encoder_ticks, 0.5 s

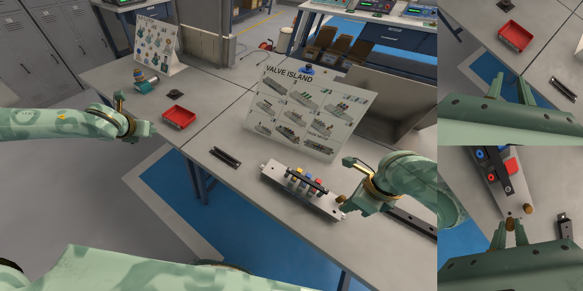R joints 18 62 -27 120 98 -114 -153, 358 -351 94, 0 0 -100, 76 -65 0, 18. L joints 99 69 -117 123 52 -62 -86, 502 320 176, 64 1 -77, 0 -100 0, 30. Torso joints 351. Base. Camera 136 11 601, 61 9 -78, 15 -99 0
2254,2756,1744,3414,3158,753,306,18,3178,2833,715,3447,2637,1344,1072,30,351,0,0,2048

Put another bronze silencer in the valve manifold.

2240,2743,1745,3407,3130,766,271,0,3177,2833,715,3446,2636,1344,1072,30,351,0,0,2048
